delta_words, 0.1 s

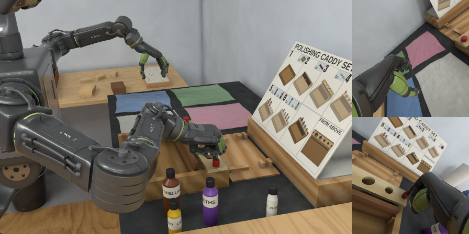R 83 489 876, 32 94 15, 93 -34 16, 0, tips 21 44 80, 17 49 125, 6 43 74, -10 40 66, -22 39 60. L -107 401 1405, 0 100 0, -98 0 -21, 65, tips 15 -7 124, 21 -87 125, 4 -87 125, -13 -87 122, -28 -90 109. Base. Camera 591, -2 39 92, 100 5 0

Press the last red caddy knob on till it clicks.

R left 1 down 10 near 1 tipleft 1t500500500i500498499m500500500r500500500l500500500 L right 0 tipaway 0 close 1t500500500i500500500m500500500r500500500l500500500 B500500500
